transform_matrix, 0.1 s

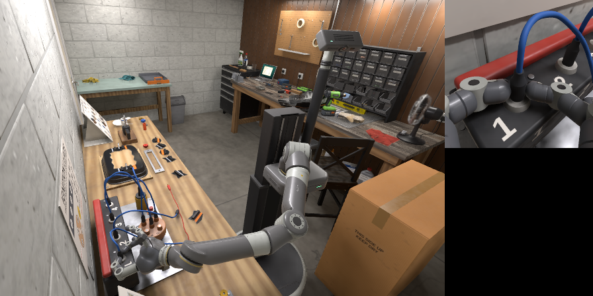R 219 -845 121, -52 -80 -29, -84 54 1, 14, tips 0 -21 157, 30 94 176, 0 17 160, -30 95 177. Base. Camera 818 -740 867, -80 35 -49, 37 93 5
matrix: -0.154 -0.841 -0.519 0.219 -0.249 0.541 -0.803 -0.845 0.956 0.005 -0.293 0.121; gripper: 0.014; thumb: 0.000 -0.021 0.157; index: 0.030 0.094 0.176; middle: 0.000 0.017 0.160; ring: -0.030 0.095 0.177
base: 0.000 0.000 0.000

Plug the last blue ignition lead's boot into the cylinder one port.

matrix: -0.153 -0.841 -0.520 0.219 -0.248 0.542 -0.803 -0.846 0.957 0.006 -0.291 0.121; gripper: 0.025; thumb: 0.000 -0.027 0.158; index: 0.030 0.113 0.166; middle: 0.000 0.022 0.160; ring: -0.030 0.112 0.168
